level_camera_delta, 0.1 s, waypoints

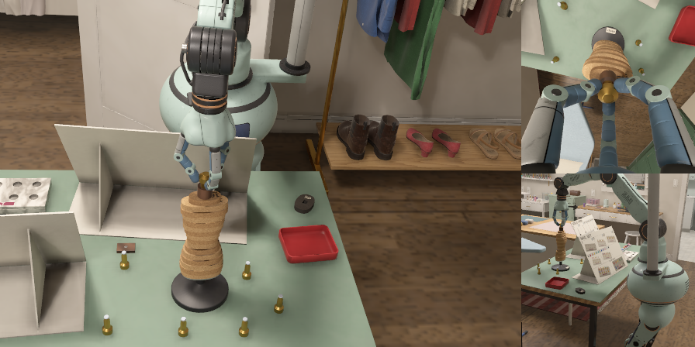R -36 693 936, 0 100 0, 99 0 -14, 19, tips 0 -17 146, 15 8 146, -15 10 146. Base. Camera 991, 5 58 81, 100 -9 0

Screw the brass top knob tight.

R500499500500601499504t500530480i464481470m535478469 B501500500
